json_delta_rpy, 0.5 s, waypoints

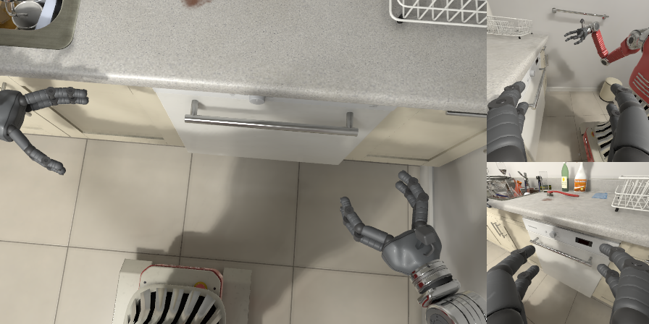R 449 -438 947, 82 44 -37, 47 -88 2, 99, tips 18 -58 147, 18 57 147, -18 57 147, -18 -57 147. L 526 143 936, -12 -96 -27, -99 11 6, 126, tips 18 74 147, 18 -74 147, -18 -74 147, -18 74 147. Camera 318 -213 1694, 23 2 -97, 9 -100 0

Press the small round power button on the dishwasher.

{"right": {"position": {"x": 72.5, "y": 75.4, "z": -66.6}, "rotation": {"roll": -3.5, "pitch": -1.6, "yaw": -1.9}, "grip": 0.53, "thumb": {"thumb_x": 0.0, "thumb_y": 13.0, "thumb_z": 0.0}, "index": {"index_x": 0.0, "index_y": -20.9, "index_z": 0.0}, "middle": {"middle_x": 0.0, "middle_y": -20.9, "middle_z": 0.0}, "ring": {"ring_x": 0.0, "ring_y": 21.0, "ring_z": 0.0}}, "left": {"position": {"x": 0.1, "y": 0.2, "z": 0.0}}}
